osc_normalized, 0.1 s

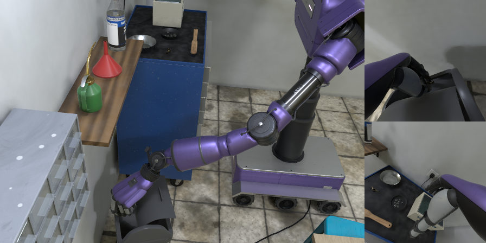R 760 -195 1225, 0 0 -100, 100 0 0, 168, tips 26 -19 216, 37 182 218, 7 183 219, -22 184 213, -49 181 180. L 922 689 432, 5 2 -100, -84 -55 -5, 5, tips 26 -64 217, 42 -98 219, 11 -94 219, -17 -75 98, -39 -73 89. Camera 663 1757 1858, 2 -78 -63, -100 -7 6

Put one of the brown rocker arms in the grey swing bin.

[0.000, 0.000, 0.000, 0.000, 0.000, 0.000, -1.00, 0.000, 0.000, 0.000, 0.000, 0.000, 0.000, 0.000, 0.000, 0.000, 0.000, 0.000, 0.000, 0.000, 0.000, 0.000, 0.000, 0.000, 0.000, 0.000, 0.000, 0.000, 1.00, -0.005, 0.011, 0.002, 0.000, -0.009, 0.004, 0.001, -0.008, 0.003, 0.000, 0.000, 0.000, 0.000, 0.000, 0.000]
